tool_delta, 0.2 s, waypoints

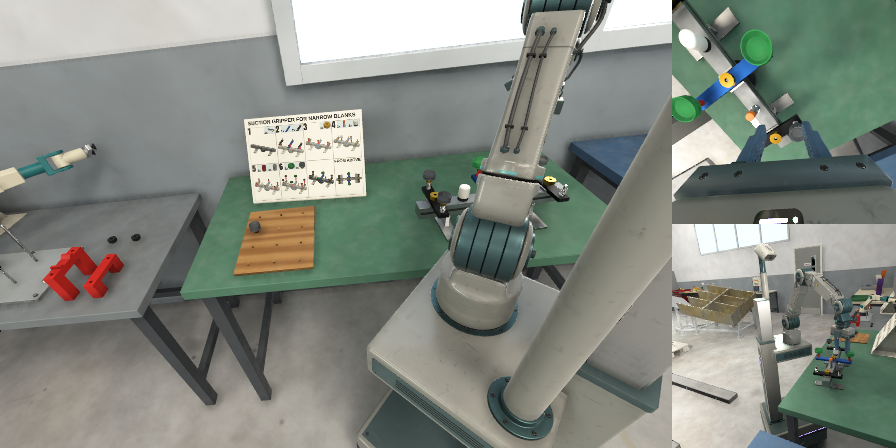R 519 427 845, 0 100 0, 41 0 91, 50. Base. Camera 1451, -6 63 77, 100 9 0

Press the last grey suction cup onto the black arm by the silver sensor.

R554471492500500500500 B500500500
